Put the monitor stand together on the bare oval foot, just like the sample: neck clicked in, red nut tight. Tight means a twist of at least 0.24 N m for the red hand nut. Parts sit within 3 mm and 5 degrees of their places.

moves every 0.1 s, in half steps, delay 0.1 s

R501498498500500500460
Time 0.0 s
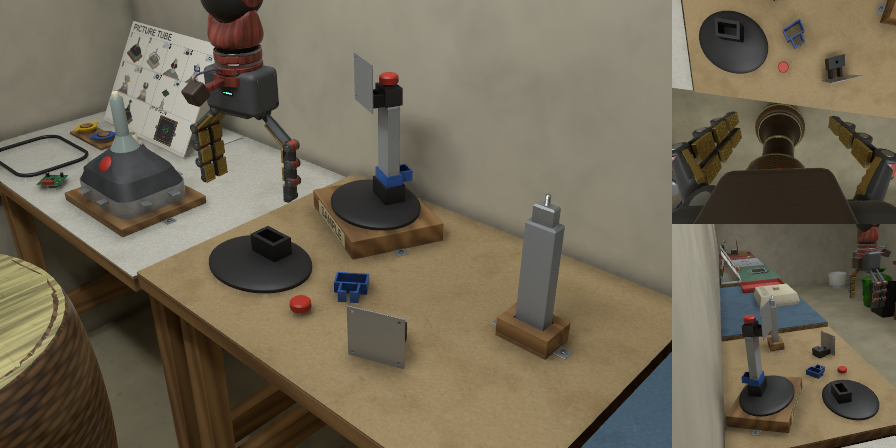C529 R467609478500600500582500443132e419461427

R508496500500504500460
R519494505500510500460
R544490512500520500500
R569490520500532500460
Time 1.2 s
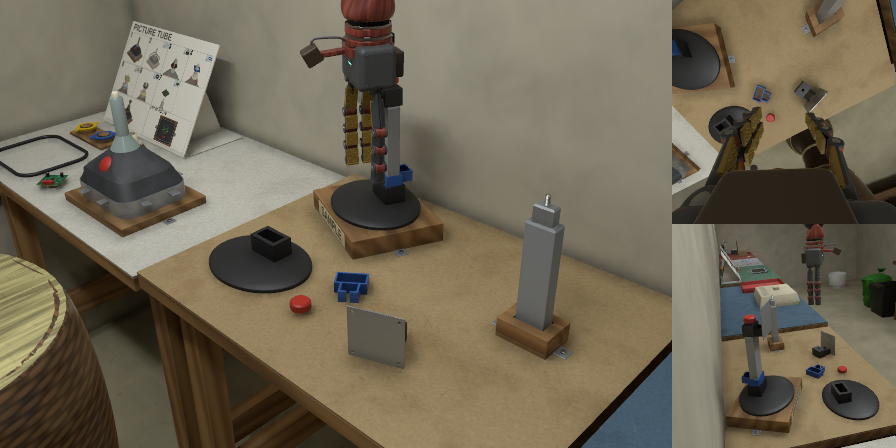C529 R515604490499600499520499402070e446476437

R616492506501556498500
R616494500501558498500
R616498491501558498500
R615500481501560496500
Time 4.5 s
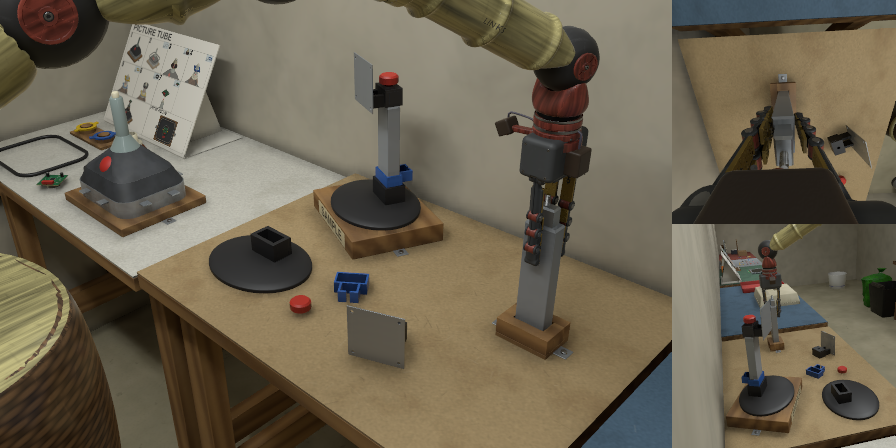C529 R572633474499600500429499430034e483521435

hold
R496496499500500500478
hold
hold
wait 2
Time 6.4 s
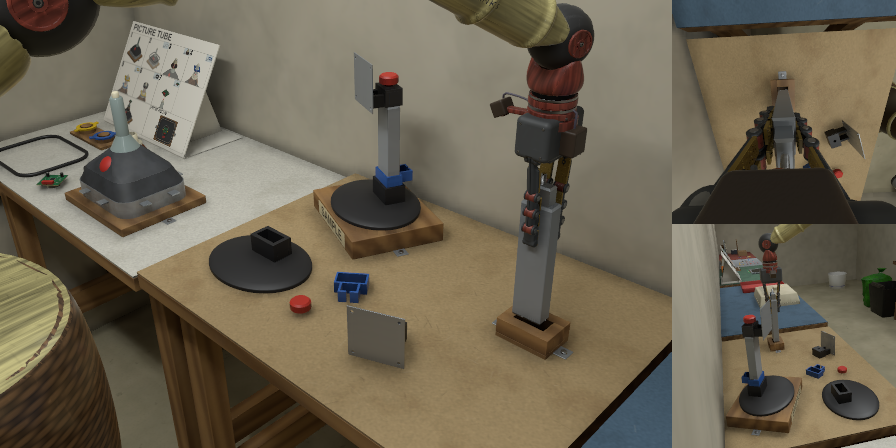C529 R567623476500600500429500430025e479511435

R408472550
R406478552
R406482552
R406484552
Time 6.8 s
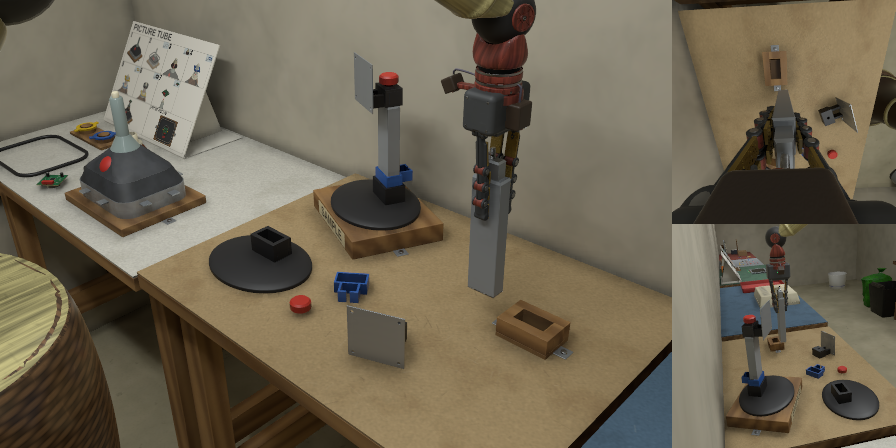C529 R549619487500600500429500430025e468500440

R403486555
R400488556
R398488556
R398488556
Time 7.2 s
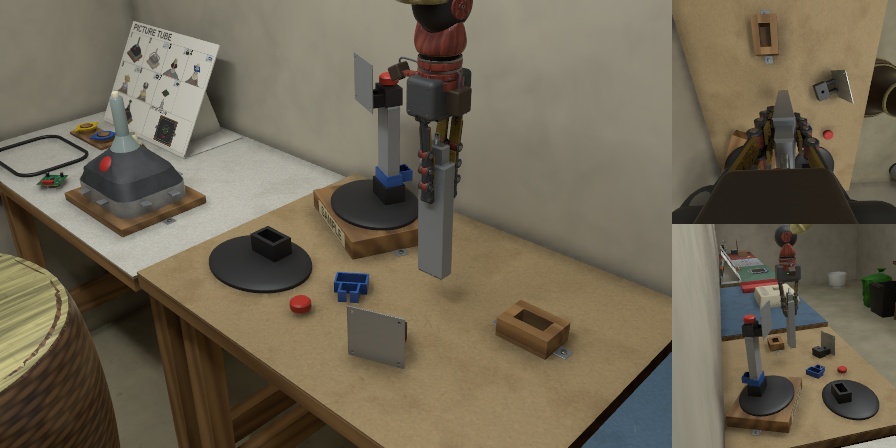C529 R530618499500600500429500430025e458493445

R396488555
R398488556
R396490555
R398490558
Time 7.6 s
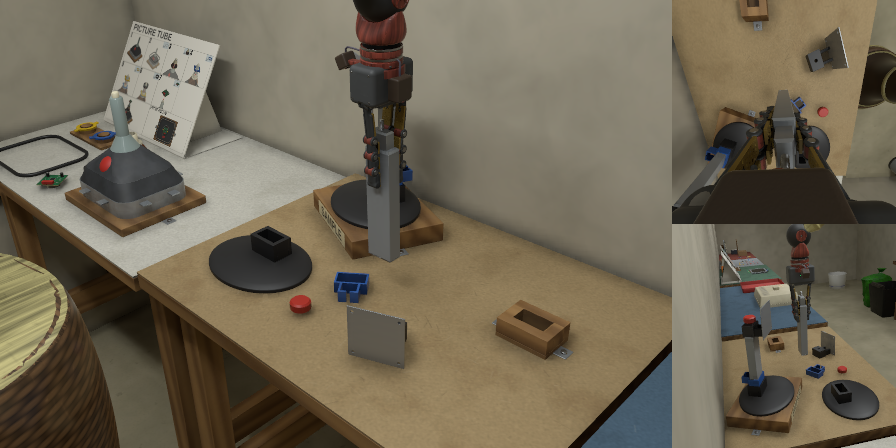C529 R510616511500600499429500430025e447487450

R396490557
R398490558
R396492555
R398490556
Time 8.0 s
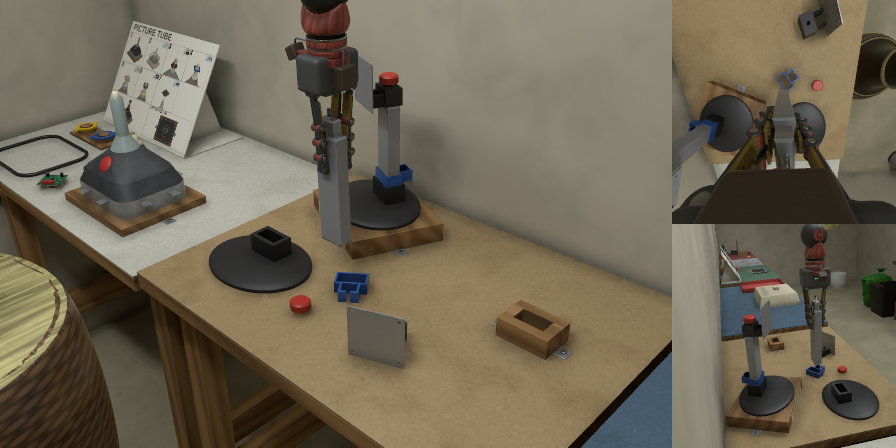C529 R490616523500600499429500430025e437484456

R399490554
R403490553
R415490548
R430492539
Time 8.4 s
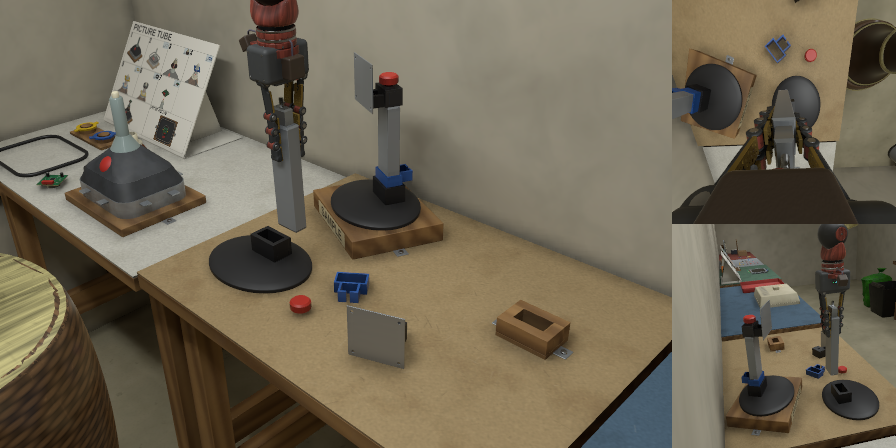C529 R470615534500600499429500429025e427483461

R452492527
R471492515
R488494505
hold
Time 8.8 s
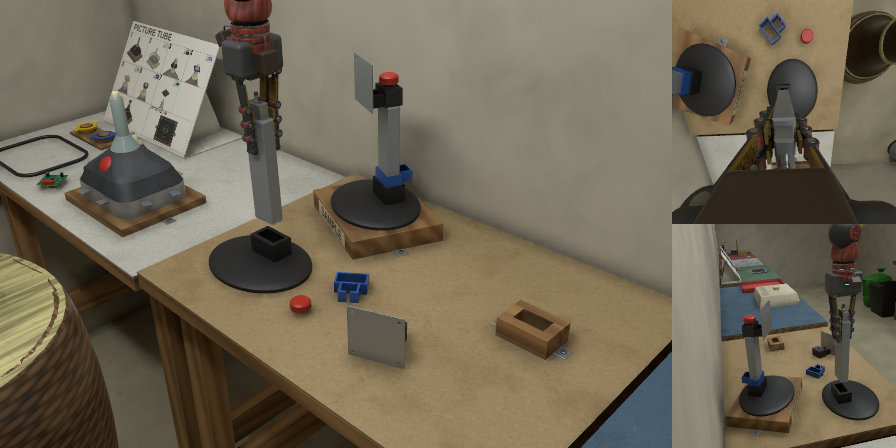C529 R463614539500600499429500430025e424483463

hold
R501494496
hold
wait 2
R503496495
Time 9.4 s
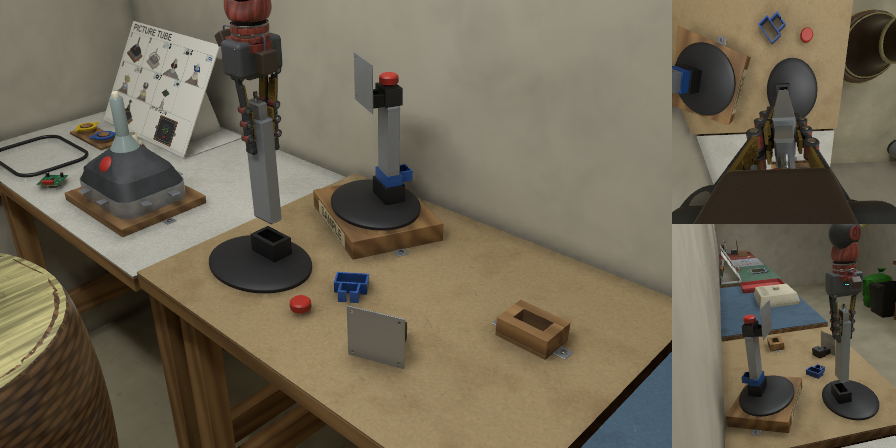C529 R463614539500600500429500430025e424483463

hold
R503494495
hold
hold
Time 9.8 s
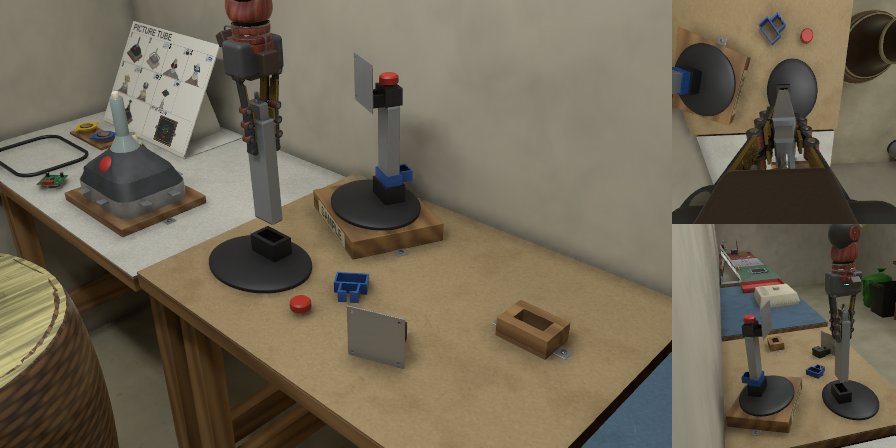C529 R463614538500600500429500430025e424483463

hold
R501508498
R501522496
R501536496
R501538496
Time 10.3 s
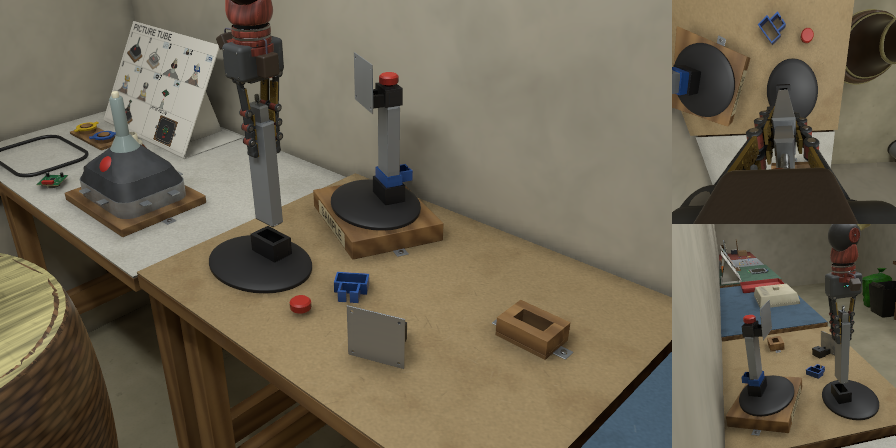C529 R464618538500600499429499430025e425486464

R502534494499500502500
R502526494
R501528496
R499536496
